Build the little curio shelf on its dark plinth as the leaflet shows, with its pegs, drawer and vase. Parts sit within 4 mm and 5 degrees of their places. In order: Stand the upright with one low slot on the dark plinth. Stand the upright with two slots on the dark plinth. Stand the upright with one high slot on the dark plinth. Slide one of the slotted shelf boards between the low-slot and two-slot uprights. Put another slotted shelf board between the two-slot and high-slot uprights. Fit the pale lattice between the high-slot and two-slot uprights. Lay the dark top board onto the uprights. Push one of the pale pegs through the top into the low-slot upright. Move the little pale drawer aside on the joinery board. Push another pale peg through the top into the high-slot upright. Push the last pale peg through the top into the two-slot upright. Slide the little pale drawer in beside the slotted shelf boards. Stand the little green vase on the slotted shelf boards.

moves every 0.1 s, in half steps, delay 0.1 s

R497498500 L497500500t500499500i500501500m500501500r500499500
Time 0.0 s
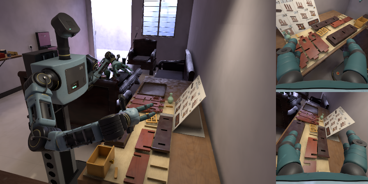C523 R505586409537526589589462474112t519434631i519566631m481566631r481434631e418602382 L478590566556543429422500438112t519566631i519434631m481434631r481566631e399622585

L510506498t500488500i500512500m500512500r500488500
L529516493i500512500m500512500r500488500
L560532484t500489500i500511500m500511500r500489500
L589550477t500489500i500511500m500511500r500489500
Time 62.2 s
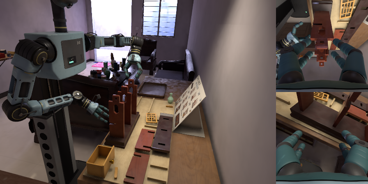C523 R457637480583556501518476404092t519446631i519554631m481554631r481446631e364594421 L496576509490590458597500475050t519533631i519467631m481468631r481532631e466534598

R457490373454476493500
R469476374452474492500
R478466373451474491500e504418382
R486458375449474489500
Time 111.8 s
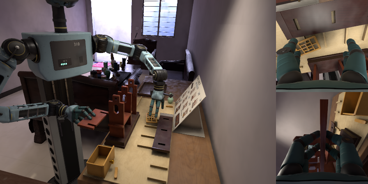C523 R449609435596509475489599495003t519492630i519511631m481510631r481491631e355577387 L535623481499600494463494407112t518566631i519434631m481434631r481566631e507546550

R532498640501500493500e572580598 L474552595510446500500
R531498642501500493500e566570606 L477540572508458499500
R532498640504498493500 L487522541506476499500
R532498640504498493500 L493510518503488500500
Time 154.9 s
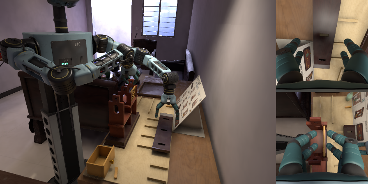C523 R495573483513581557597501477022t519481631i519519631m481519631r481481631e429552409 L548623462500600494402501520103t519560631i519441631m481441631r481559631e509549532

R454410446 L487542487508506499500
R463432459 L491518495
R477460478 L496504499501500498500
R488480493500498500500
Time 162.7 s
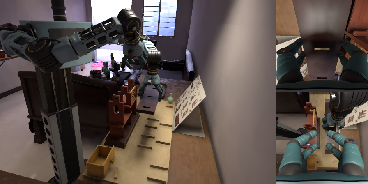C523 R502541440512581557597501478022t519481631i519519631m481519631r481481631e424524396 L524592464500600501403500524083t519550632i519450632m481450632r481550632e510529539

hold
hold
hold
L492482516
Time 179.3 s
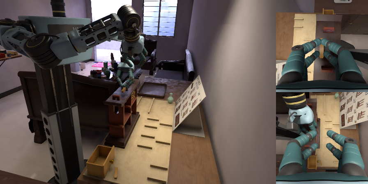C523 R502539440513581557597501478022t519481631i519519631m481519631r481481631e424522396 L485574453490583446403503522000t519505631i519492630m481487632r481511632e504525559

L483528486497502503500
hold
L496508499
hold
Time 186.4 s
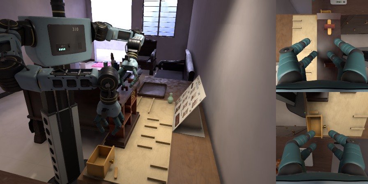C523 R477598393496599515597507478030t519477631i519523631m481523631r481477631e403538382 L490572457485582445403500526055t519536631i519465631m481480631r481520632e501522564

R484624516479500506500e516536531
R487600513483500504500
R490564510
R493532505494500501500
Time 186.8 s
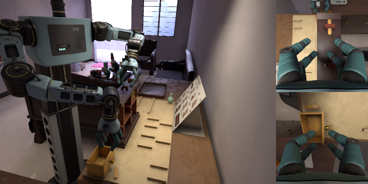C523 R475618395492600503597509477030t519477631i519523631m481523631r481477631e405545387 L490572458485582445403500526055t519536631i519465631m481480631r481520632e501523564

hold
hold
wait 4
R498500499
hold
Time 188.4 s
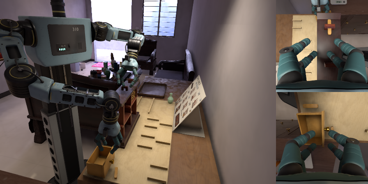C523 R475622395492600502597508477030t519477631i519523631m481523631r481477631e406546388 L490572458485582445403500526055t519536631i519465631m481480631r481520632e501523564

R500546503
R497544503
R497538503
R497528500
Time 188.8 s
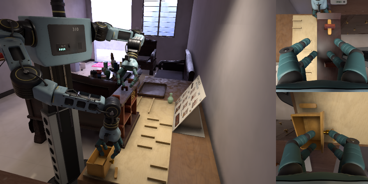C523 R476629396491600502597509478030t519477631i519523631m481523631r481477631e408549392 L490572458485582445403500526055t519536631i519465631m481480631r481520632e501523564

R497522500
hold
hold
hold
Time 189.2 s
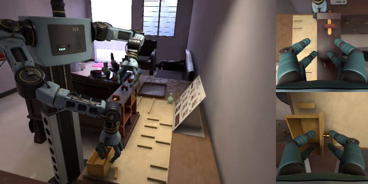C523 R476633396491600502597509478030t519477631i519523631m481523631r481477631e409550394 L490572458485582445403500526055t519536631i519465631m481480631r481520632e501523564

hold
Rt500505500i500495500m500495500r500505500
hold
Rt500505500i500495500m500495500r500505500
Rt500505500i500494500m500495500r500505500
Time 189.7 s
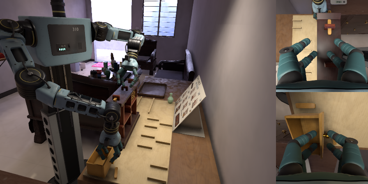C523 R476634396492600502597509478022t519481631i519519631m481519631r481481631e409550394 L490572458485582445403500526055t519536631i519465631m481480631r481520632e501523564

Rt500505500i500495500m500495500r500505500
Rt500505500i500495500m500495500r500505500
Rt500505500i500495500m500495500r500505500
Rt500505500i500495500m500495500r500505500
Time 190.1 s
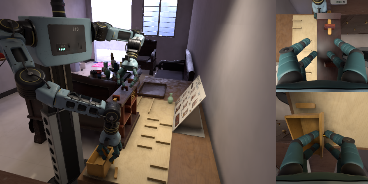C523 R476633396492600502597509478010t519487631i519514631m481514631r481486631e409550394 L490572458485582445403500526055t519536631i519465631m481480631r481520632e501523564

Rt500505500i500495500m500495500r500505500
Rt500505500i500494500m500495500r500505500
Rt500500499i500499500m500499500r500503500
Rt500511494i500483491m500484492r500516492
Rt500521487i500468479m500469480r500531480
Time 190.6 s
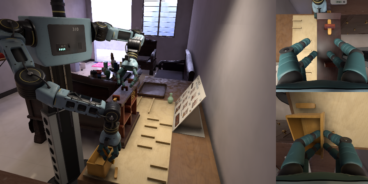C523 R476633396492600502597509478003t519491632i519510632m481510632r481490632e409550394 L490572458485582445403500526055t519536631i519465631m481480631r481520632e501523564

Rt500528481i500460467m500461468r500539467
Rt500527483i500461469m500462470r500538469
R497498500
hold
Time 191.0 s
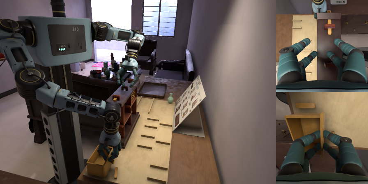C523 R476634396492600502597508478000t519493630i519508631m481508630r481492630e409551394 L490572457485582445403500526055t519536631i519465631m481480631r481520632e501523564

hold
R497490500
R497480500
R498466499500502500500
R497456497500506500500
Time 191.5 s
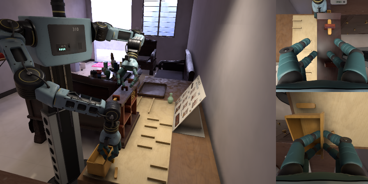C523 R476632396492600502597508478000t519493630i519508631m481508630r481492630e408550393 L490572458485582445403500526055t519536631i519465631m481480631r481520632e501523564

R499454489500522500500
R499458479500538500500
R503464468500552500500
R502470463500560500500
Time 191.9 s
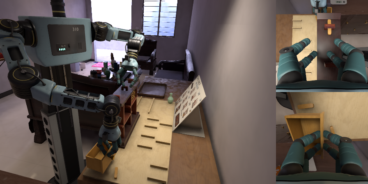C523 R476625393492600503593508464000t519493630i519508631m481508630r481492630e407548390 L490572458485582445403500526055t519536631i519465631m481480631r481520632e501523564

R502472460500566500500e502484491
R502472460499568502500
R502472463500568500500
R504474467500566500500
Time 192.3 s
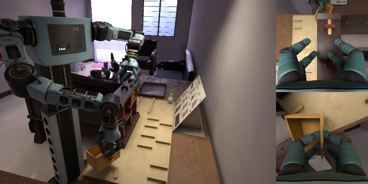C523 R477620387494600505572508431000t519493630i519508631m481508630r481492630e406546389 L490572457485582445403500526055t519536631i519465631m481480631r481520632e501522564

R506480477500566500500
R509486489499568502500
R513492500497568500500
R515496507498568499500
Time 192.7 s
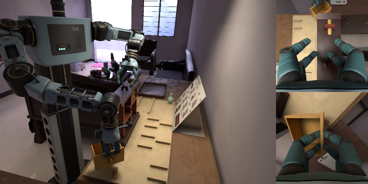C523 R479617383496600507539508408000t519493630i519508631m481508630r481492630e406545388 L490572457485582445403500526055t519536631i519465631m481480631r481520632e501522564

R517496511498568499500
R515496513500568500500
R514498511500568500500
R515498513500568500500e511500509
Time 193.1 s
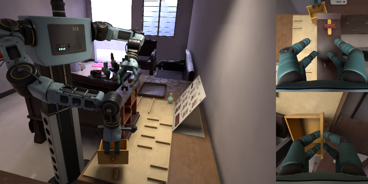C523 R482617384499600508500508400000t519493630i519508631m481508630r481492630e408546390 L490572457485582445403500526055t519536631i519465631m481480631r481520632e501522564

R517498511498568499500
R518498512498568499500
R518504522500568500500
R520510535501568498500
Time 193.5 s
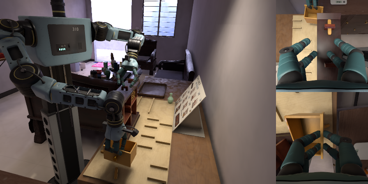C523 R486617386502600507460507408000t519493630i519508631m481508630r481492630e409547391 L490572457485582445403500526055t519536631i519465631m481480631r481520632e501522564

R524514546501568498500t500525484i500461468r500538469
R528518554498568499500
R529522560498568499500
R529522563500568500500
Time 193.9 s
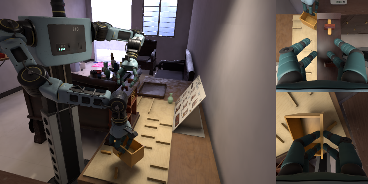C523 R491620394505600505427507432000t519492630i519508631m481508630r481492630e412549396 L490572457485582445403500526055t519536631i519465631m481480631r481520632e501522564

R527522561500566500500
R525524557500562500500
R520528545498550499500
R513532531498536499500
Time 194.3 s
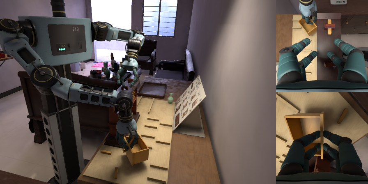C523 R496625404506600503407507464000t519492630i519508631m481508630r481492630e417551404 L491572458485582445403500526055t519536631i519465631m481480631r481520632e501522564

R504528517500520497500
R499522507
R497512500
R497506500500500500500
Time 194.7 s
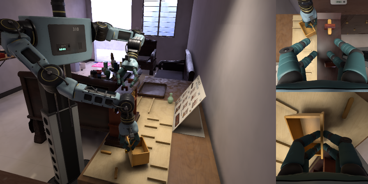C523 R497630407507600502403507476000t519492630i519508631m481508630r481492630e420552410 L491572458485582445403500526055t519536631i519465631m481480631r481520632e501522564

hold
hold
hold
hold
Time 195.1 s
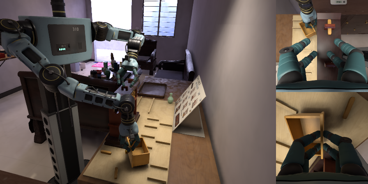C523 R498630407507600502403507476000t519492630i519508631m481508630r481492630e421551411 L491572458485582445403500526055t519536631i519465631m481480631r481520632e501522564

hold
hold
R493496499
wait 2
Rt500525485m500462469
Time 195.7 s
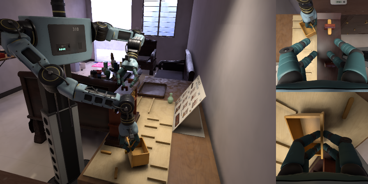C523 R497630407507600502403507476000t519492630i519508631m481508630r481492630e420551410 L490572458485582445403500526055t519536631i519465631m481480631r481520632e501522564

R497498500
hold
hold
R496500502
R494504501
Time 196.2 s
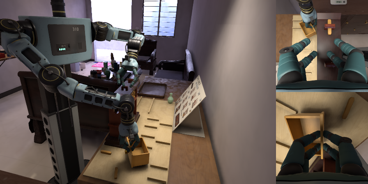C523 R497630407507600502403507476000t519492630i519508631m481508630r481492630e420551411 L490572458485582445403500526055t519536631i519465631m481480631r481520632e501522564

R492508501
R492510501
R492510501
R494512501
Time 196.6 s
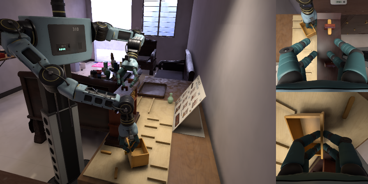C523 R497632407507600502403507476000t519492630i519508631m481508630r481492630e420552411 L490572458485582445403500526055t519536631i519465631m481480631r481520632e501522564

hold
R497504500
hold
hold
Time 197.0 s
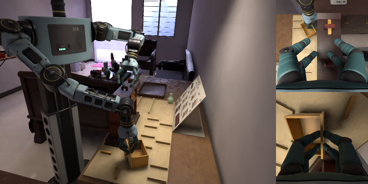C523 R497634407507600502403507476000t519492630i519508631m481508630r481492630e421552412 L490572458485582445403500526055t519536631i519465631m481480631r481520632e501522564

hold
Rt500518491i500470480m500471481r500529480 L497480500r500499499
Rt500505498i500490496m500491496r500510496 L497460500
Rt500499500i500501500m500501500r500499500 L497446500
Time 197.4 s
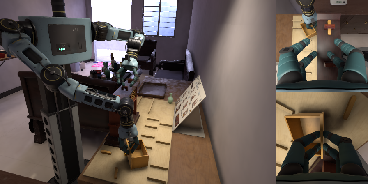C523 R497634407507600502403507476000t519492630i519508631m481508630r481492631e421552412 L491570458485582445403500526055t519536631i519465631m481480631r481520632e501522564

Rt500497500i500503500m500503500r500497500 L494446501
Rt500495500i500506500m500505500r500494500 L496460499
Rt500488500i500512500m500512500r500488500
R496488499t500490500
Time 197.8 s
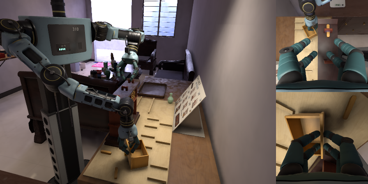C523 R497634407507600502403507476009t519487630i519513631m481512631r481487631e421552412 L490562458485582445403500526055t519536631i519465631m481480631r481519631e501520564

R496476499i500507500m500507500r500493500e494494479
R492458491i500502500
R488444477t500500501
R478434445
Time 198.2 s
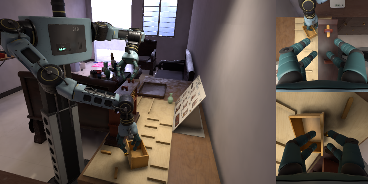C523 R496629407507600501403507476026t519479630i519521631m481521631r481479631e419551409 L491562458485582445403500526055t519536631i519465631m481480631r481519631e501520564

R470428413
R464426390
R460426379
R458426378
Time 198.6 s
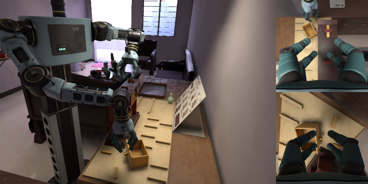C523 R492617392507600502403507476026t519479631i519521631m481521631r481479631e413550398 L490562458485582445403500526055t519536631i519465631m481480631r481519631e501520564

R460428382
R466440400 L496498502
R474454424
R482474456
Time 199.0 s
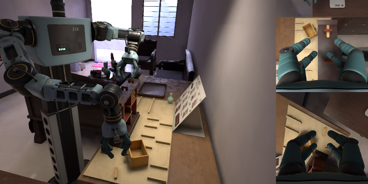C523 R486606373507600502403507476025t519479631i519521631m481521631r481479631e408545389 L490562457485582445403500526055t519536631i519465631m481480631r481519631e501520564

R491486480
hold
hold
hold
hold
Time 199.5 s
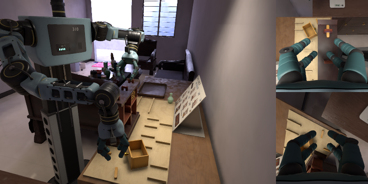C523 R485604369507600502403507476025t519479631i519521631m481521631r481479631e407543387 L490562458485582445403500526055t519536631i519465631m481480631r481519631e501520564

hold
R496500502
R497500503
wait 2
B500501504
B500505515
B501511531
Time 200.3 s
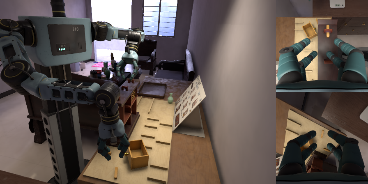C523 R485604369507600502403507476025t519479631i519521631m481521631r481479631e407543387 L490562458485582445403500526055t519536631i519465631m481480631r481519631e501520565

B501517546
B501522557
B501525565
B501526570
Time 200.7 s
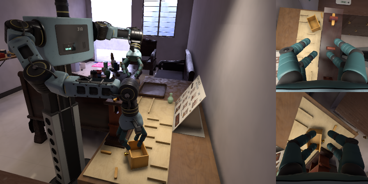C523 R504604386507600503407507464025t519479631i519521631m481521631r481479631e425543395 L498562475492582444401500513055t519536631i519465631m481480631r481519631e495520583

B500525570
B500524565
B501521557
B501516545
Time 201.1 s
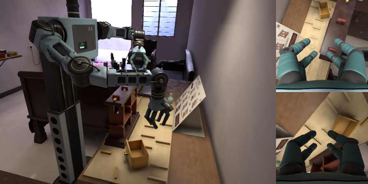C523 R531604422506600504417507445025t519479631i519521631m481521631r481479631e451543412 L507562507504582443400499493055t519536631i519465631m481480631r481519631e481520611

B500511530
B500505514
hold
hold
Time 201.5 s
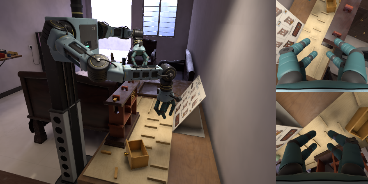C523 R541604440505600504422507437025t519479631i519521631m481521631r481479631e462543422 L508562522509582443401499483055t519536631i519465631m481480631r481519631e473520623

hold
hold
hold
hold
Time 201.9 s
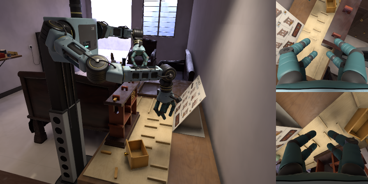C523 R540604438505600505422507437025t519479631i519521631m481521631r481479631e462543422 L508562521509582444401500483055t519536631i519465631m481480631r481519631e473520623

hold
hold
hold
R501490508506494492500
